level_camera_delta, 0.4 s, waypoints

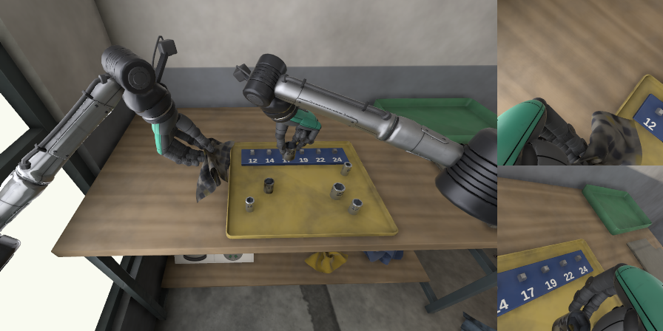R 103 354 427, -1 100 1, 83 1 55, 25, tips 15 25 124, 24 65 125, 6 65 125, -10 41 57, -22 41 52. L -94 328 387, 73 68 4, 65 -67 -36, 0, tips 13 -36 125, 19 -51 126, 3 -50 126, -12 -47 122, -28 -49 109. Base. Head -1 39. Camera 488, 0 70 71, 100 0 0

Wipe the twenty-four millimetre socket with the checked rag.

R456422472499531500486t502525492i498487495m500489496r500500500l500501499 L565479490499491446500t503478492i501512496m501506497l500499500 B500500500 E500499
